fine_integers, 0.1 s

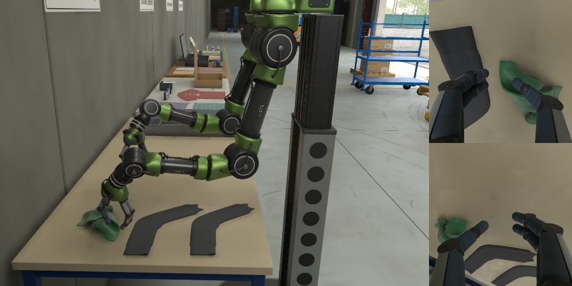R 583 -22 959, 5 4 -100, -70 -71 -7, 40, tips 0 -29 145, 12 28 146, -12 28 147. L 578 304 883, 3 -1 -100, 98 -22 3, 40, tips 0 29 145, 12 -28 147, -12 -28 146. Base. Camera 246 1438 1556, 1 -95 -32, -100 -1 2
58297,-2163,95926,-28474,11767,-498,4045,0,-2946,14528,1151,2807,14643,-1152,2810,14675,57777,30382,88253,24350,19477,272,4000,0,2912,14538,1152,-2796,14665,-1151,-2801,14616,0,0,0

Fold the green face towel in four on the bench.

58191,-2511,96253,-28476,11755,-495,4084,0,-3037,14521,1151,2813,14703,-1152,2785,14696,57842,30487,87987,24212,19663,320,4015,0,2921,14534,1152,-2809,14660,-1151,-2813,14610,-1,10,3
